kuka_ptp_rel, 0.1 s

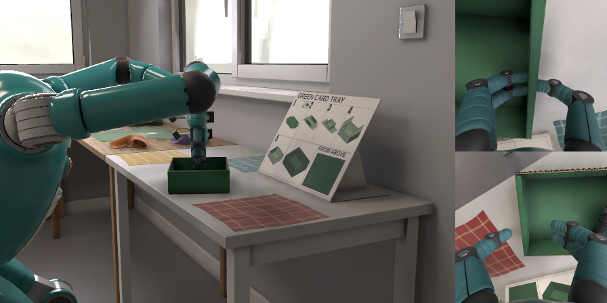R joints 128 46 -73 93 100 -96 5, 515 -23 97, -1 -1 -100, 31 95 -2, 59, tips 0 -39 138, 12 38 139, -12 38 139. L joints 137 61 -105 91 -73 73 125, 580 159 24, 1 1 -100, 33 94 1, 5, tips 0 11 127, 12 -11 129, -12 -11 129. Torso joints 271. Base. Camera 65 -1405 365, 36 92 -17, 93 -36 -1

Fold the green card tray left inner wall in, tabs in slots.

R: GRIP(59.6)
L: PTP_REL {A1 -0.11, A2 -0.10, A3 0.01, A4 -0.24, A5 0.07, A6 0.05, A7 -0.19}
L: GRIP(0.0)
L: SET_index({index_x 0.0, index_y -1.2, index_z 1.1})
